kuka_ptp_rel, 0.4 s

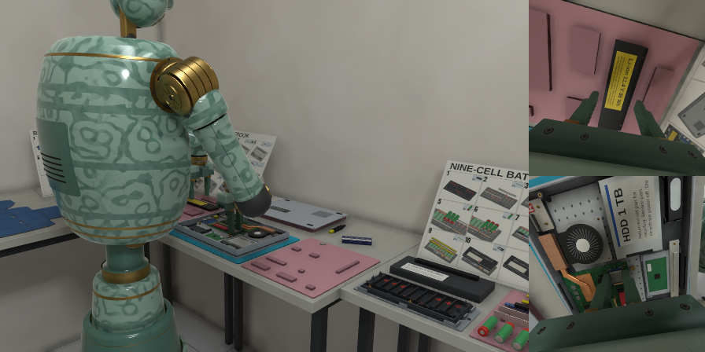R joints 30 13 -57 99 75 -128 17, 351 -48 31, -1 -1 -100, -100 2 1, 21. L joints 65 47 -87 87 94 -83 -23, 469 289 51, 0 0 -100, 100 0 0, 63. Torso joints 398. Base. Camera -538 -1045 506, 70 68 -22, 70 -71 1

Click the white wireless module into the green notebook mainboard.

R: PTP_REL {A1 0.06, A2 -0.08, A3 0.00, A4 -0.23, A5 -0.05, A6 0.13, A7 -0.14}
R: GRIP(35.8)
